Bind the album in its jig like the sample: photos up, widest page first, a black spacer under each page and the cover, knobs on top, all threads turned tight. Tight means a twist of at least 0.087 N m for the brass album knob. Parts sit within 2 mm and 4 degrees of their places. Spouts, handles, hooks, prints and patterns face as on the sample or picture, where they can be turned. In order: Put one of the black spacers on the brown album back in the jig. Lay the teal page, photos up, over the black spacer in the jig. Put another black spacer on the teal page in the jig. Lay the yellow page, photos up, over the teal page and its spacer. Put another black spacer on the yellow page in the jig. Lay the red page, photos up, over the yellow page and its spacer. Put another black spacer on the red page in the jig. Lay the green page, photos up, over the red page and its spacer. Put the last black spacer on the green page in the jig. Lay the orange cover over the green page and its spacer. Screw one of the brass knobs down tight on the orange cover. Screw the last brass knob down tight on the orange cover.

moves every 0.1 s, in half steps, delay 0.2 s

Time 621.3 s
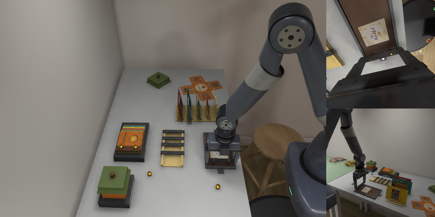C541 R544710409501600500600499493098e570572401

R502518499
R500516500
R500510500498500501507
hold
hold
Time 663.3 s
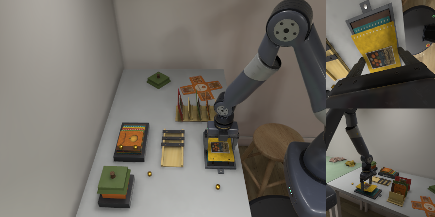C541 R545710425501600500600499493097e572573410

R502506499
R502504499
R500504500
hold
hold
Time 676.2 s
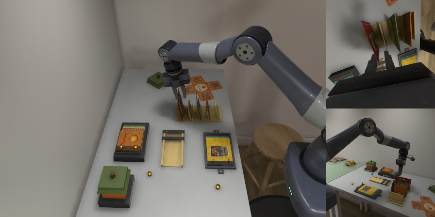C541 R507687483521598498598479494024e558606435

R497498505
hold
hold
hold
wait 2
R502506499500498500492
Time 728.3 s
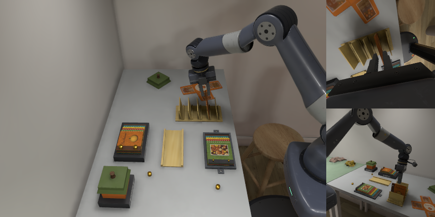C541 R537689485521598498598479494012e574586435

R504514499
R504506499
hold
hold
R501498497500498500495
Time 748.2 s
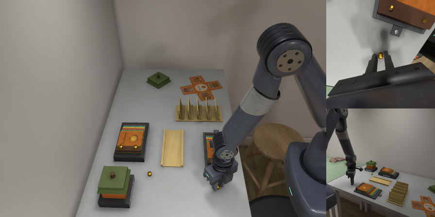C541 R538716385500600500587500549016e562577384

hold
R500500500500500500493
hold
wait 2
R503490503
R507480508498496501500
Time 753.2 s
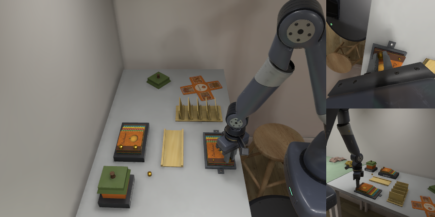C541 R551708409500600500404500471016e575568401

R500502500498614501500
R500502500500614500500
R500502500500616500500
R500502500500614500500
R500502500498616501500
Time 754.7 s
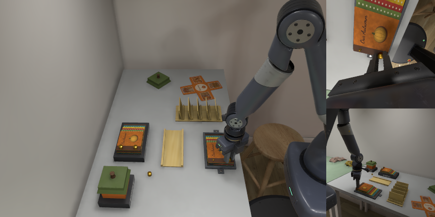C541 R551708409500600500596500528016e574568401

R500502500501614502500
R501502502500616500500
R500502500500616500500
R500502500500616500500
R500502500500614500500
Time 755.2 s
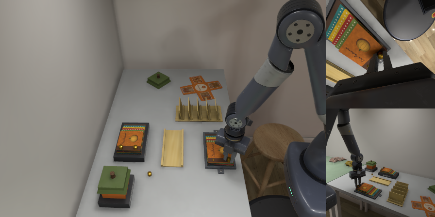C541 R551708409500600500572500431016e574568401

R501502502501614502500
R503502501501608502500
R502502499500570500500
R502502499500528500510
R502502499500506500506
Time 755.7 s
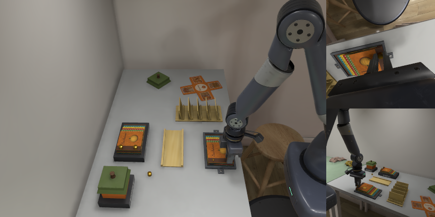C541 R551708409500600500491500400016e574568401

hold
hold
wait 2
R501500502500454500500
R501500502500408500500
R500498500500390500500
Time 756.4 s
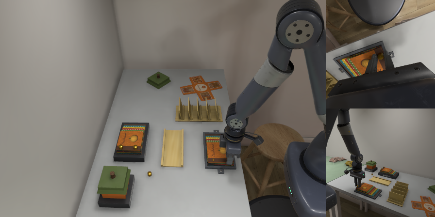C541 R551708409500600500492500400022e574569401

R500498500500388500500
R500500500500386500500
R503500501500386500500
R502498499500388500500
R502498499500388500500
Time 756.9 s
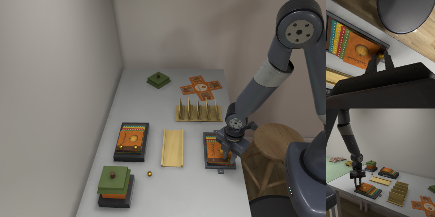C541 R551708409500600500581500442022e574569401

R500500500500388500500
R501500502500388500500
R501498502500388500500
R500498500500388500500
R500500500500388500500
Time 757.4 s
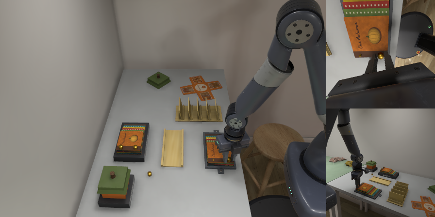C541 R551708409500600500591500541022e574569401

R502500499500388500500
R503498501500388500500
R503498501501386502500
R500500500501388502500
R500500500502388499500
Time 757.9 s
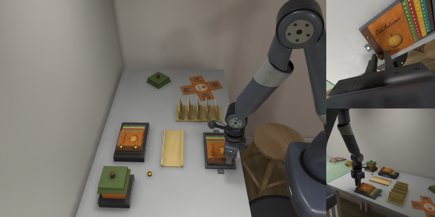C541 R551708409500600500510500599022e574568401

R500500500502386499500
R502498499500388500500
R503498501500390500500
R501498502500388500500
R500500500500388500500
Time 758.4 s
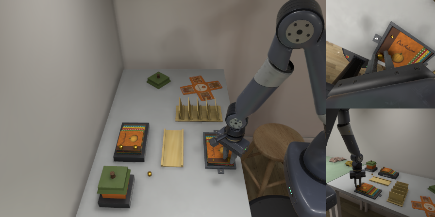C541 R551708409500600500419500559022e574568401

R500500500500388500500
R502500499500388500500
R502498499500388500496
R502498499501388502500
R501498502501394502500
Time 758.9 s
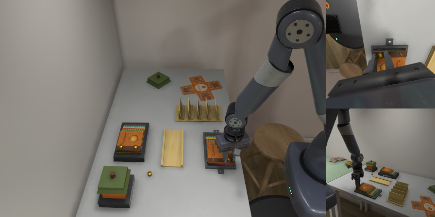C541 R551708409501600499409500459021e574568401

R501500502500434500500
hold
hold
R500498500500500500482
hold
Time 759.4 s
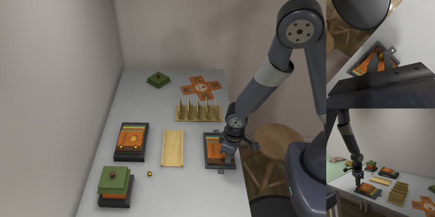C541 R551708409500600499448500414018e574568401

hold
hold
R503500501500508500500
R503500501500546500500
R502500499500588500500
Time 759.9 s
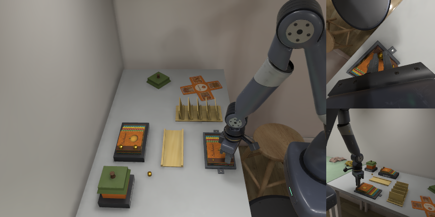C541 R551708409500600499447500415015e574568401

R502500499500608500500
R500498500500612500500
R500500500500614500500
R500500500500612500500
R503500501500612500500
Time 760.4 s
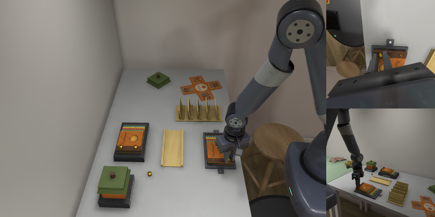C541 R551708409500600500400500493015e574568401

R503500501500612500500
R502500499500612500500
R500500500500614500500
R500500500500614500500
R500500500500612500500
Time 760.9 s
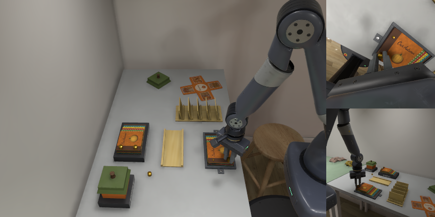C541 R551708409500600500444500583015e574568401

R500500500498612501500
R501500502498612501500
R503500501500612500500
R501500502500612500500
R500500500500612500500
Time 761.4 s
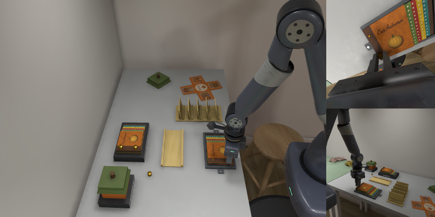C541 R551708409500600500544500590015e574568401

R500500500500614500500
R501500502500614500500
R501500502500612500500
R501500502500612500500
R501500502500612500500
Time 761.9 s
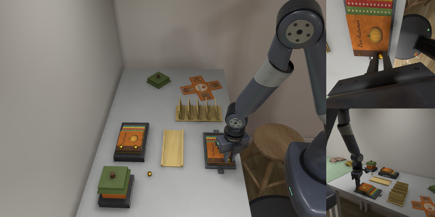C541 R551708409500600500600500507015e574569401

R501500502500612500500
R501500502500612500500
R500500500500612500500
R500500500500614500500
R501500502500612500500
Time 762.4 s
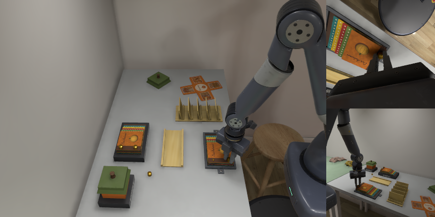C541 R551708409500600500556500417015e574569401

R503500501500604500500
R503500501500566500500
R500500500500524500510
R500500500500504500506
hold
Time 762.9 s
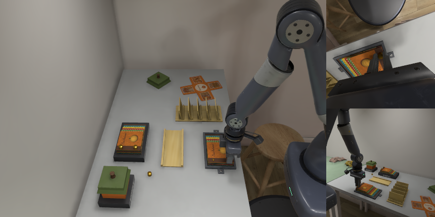C541 R551708409500600500488500401020e574569401

hold
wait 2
R502498499500452500500
R502498499500406500500
R501500502500390500500
R501500502500388500500
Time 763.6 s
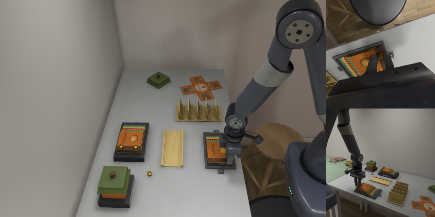C541 R551708409500600500512500401021e574568401

R500498500500390500500
R502498499500388500500
R502500499500388500500
R501500502500388500500
R500500500500388500500
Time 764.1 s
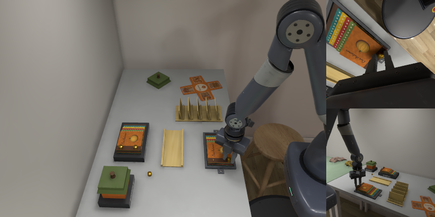C541 R551708409500600500592500460021e574569401

R500498500500386500500
R502498499500388500500
R503500501500388500500
R501500502500388500500
R500500500500388500500
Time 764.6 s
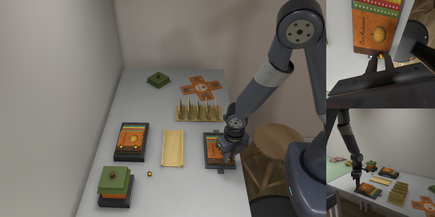C541 R551708409500600500581500559021e574568401

R502498499500388500500
R502500499500388500500
R501500502500386500500
R501500502500388500500
R502498499500388500500
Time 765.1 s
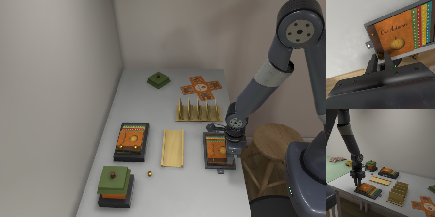C541 R551708409500600500490500599021e574569401

R502498499500388500500
R500500500503388501500
R501500502501388502500
R502500499500388500500
R500498500500388500500
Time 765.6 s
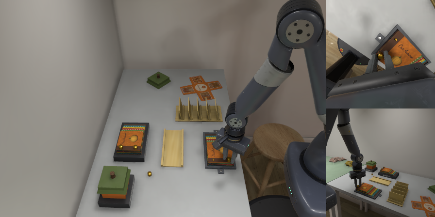C541 R551708409500600500408500540021e574569401

R500498500502388499500
R501498502500388500497
R503500501500388500500
R502500499500396500500
R502500499500434500500
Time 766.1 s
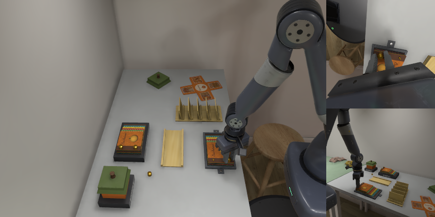C541 R551708409500600500419500441018e574568401

R500500500500476500500
hold
R500498500500500500482
hold
hold
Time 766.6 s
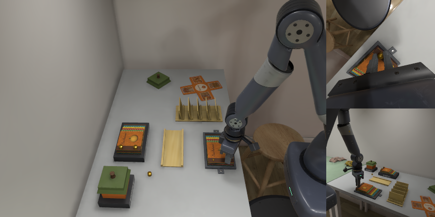C541 R551708409501600500449500414017e574569401

hold
R501500502501508502500
R503500501501548502500
R503498501500588500500
R500498500498608501500
R500500500498612501500
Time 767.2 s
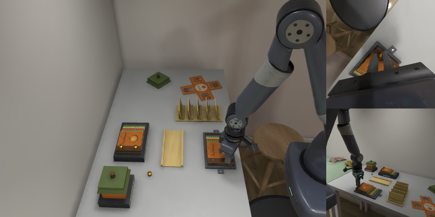C541 R551708409500600500430500429016e574568401

R500500500500612500500
R500498500500612500500
R502498499500612500500
R503500501500612500500
R501500502500612500500
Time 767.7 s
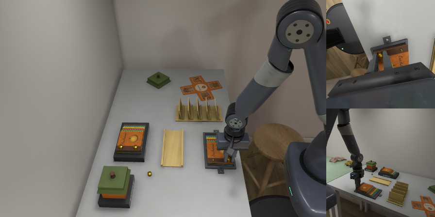C541 R551708409500600500403500525016e574569401

R500498500500612500500
R500498500500610500500
R501500502498612501500
R503500501501614502500
R500498500500612500500
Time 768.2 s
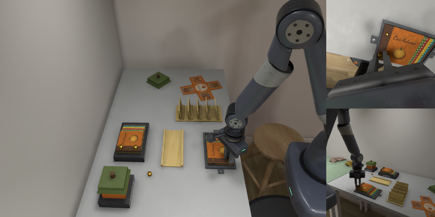C541 R551708409501600500472500596016e574569401

R500498500500612500500
R503500501500612500500
R503500501500612500500
R500498500500614500500
R500500500500614500500
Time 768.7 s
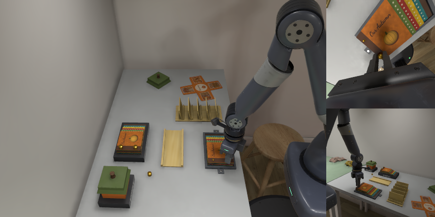C541 R551708409501600500569500572016e574569401

R500500500501612502500
R501498502501610502500
R501498502498612501500
R501500502498614501500
R500500500501612502500
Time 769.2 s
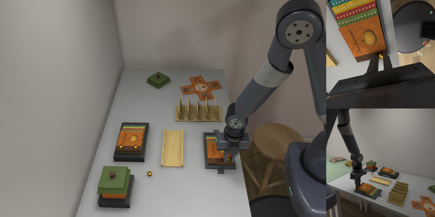C541 R551708409501600500597499476016e574569401

R500500500500612500500
R503500501500612500500
R503500501500612500500
R502500499500604500500
R500498500500566500500
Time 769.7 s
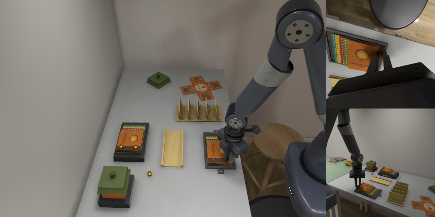C541 R551708409500600500527500404016e574569401

R500498500500526500510
R501500502500504500506
hold
hold
R502498499
